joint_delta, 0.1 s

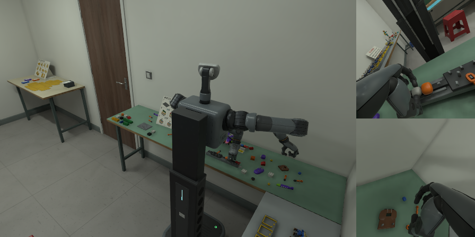R joints 52 85 -76 96 -128 73 -67, 497 -457 923, 0 1 -100, 25 -97 -1, 13, tips 17 26 108, 26 67 109, 6 44 75, -13 40 67. L joints 53 12 -80 81 92 -78 -94, 340 -95 815, 0 0 -100, 97 24 0, 9, tips 17 -27 108, 25 -61 109, 6 -44 64, -13 -42 57. Torso joints 758. Base. Camera -989 -595 1889, 71 54 -46, 61 -80 0

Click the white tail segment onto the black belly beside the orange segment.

R500500500500500500500501t500500500i500500500m500500500r500500500 L500500499499500500500506t500505501i501494500m500500502r500500502 B500500500
